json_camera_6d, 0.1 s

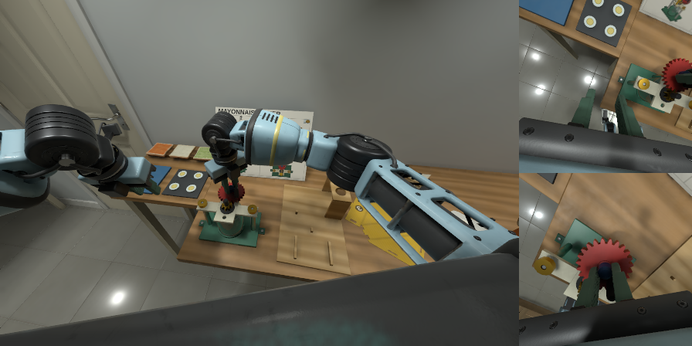R -92 48 561, 1 72 69, 78 -44 45, 20. L -282 43 435, -1 44 90, 100 -1 1, 32. Base. Head -8 44. Camera 583, 0 -72 -70
{"right": {"position": [-0.092, 0.048, 0.561], "rotation": [-0.632, -0.536, 0.561, 0.775, -0.442, 0.451], "gripper": 0.020}, "left": {"position": [-0.282, 0.043, 0.435], "rotation": [-0.017, -0.896, 0.444, 1.000, -0.012, 0.014], "gripper": 0.032}, "base": [0.000, 0.000, 0.000], "head": [-0.141, 0.768]}

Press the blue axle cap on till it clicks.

{"right": {"position": [-0.093, 0.048, 0.560], "rotation": [-0.633, -0.534, 0.561, 0.774, -0.441, 0.454], "gripper": 0.010}, "left": {"position": [-0.282, 0.043, 0.435], "rotation": [-0.017, -0.896, 0.444, 1.000, -0.012, 0.014], "gripper": 0.032}, "base": [0.000, 0.000, 0.000], "head": [-0.140, 0.767]}
